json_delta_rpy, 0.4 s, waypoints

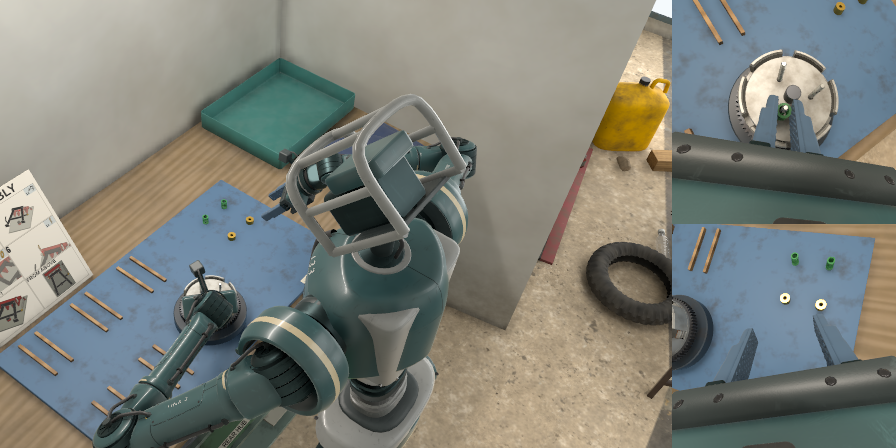R 456 -263 998, 60 27 -75, 41 -91 0, 64. L 408 27 951, 52 -46 -72, -66 -75 0, 15. Base. Camera -285 737 2233, 34 -61 -72, -82 -56 9

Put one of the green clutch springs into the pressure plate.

{"right": {"position": {"x": -0.1, "y": 0.2, "z": -0.2}}, "left": {"grip": 0.19}}
